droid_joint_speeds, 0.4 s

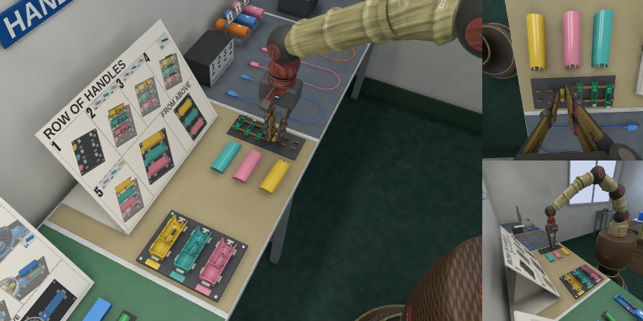R joints 32 28 24 77 0 51 72, 590 -349 36, 0 0 -100, 97 -25 0, 15. Torso joints 109. Camera 536 403 864, 11 -61 -79, -98 -21 2

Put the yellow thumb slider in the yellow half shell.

[-0.01, 0.00, 0.01, 0.00, -0.02, -0.02, 0.04, 0.95, 0.000]
